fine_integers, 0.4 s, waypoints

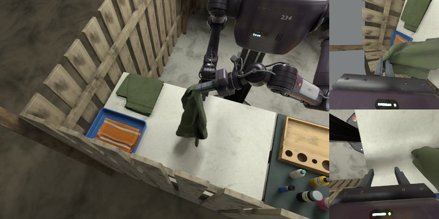R 257 -201 172, 0 0 -100, 100 0 0, 60. L 463 -201 541, 23 -85 -47, -12 45 -88, 7. Base. Camera 885 -120 1211, -39 -24 -89, -35 93 -9
25684,-20128,17230,-22261,-22160,-7,5991,46325,-20104,54142,-3332,25633,-15398,659,0,0,0

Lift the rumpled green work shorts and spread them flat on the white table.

25676,-20125,17233,-22263,-22162,0,5991,52866,-19856,40371,-2029,26994,-14532,653,-1,-17,0
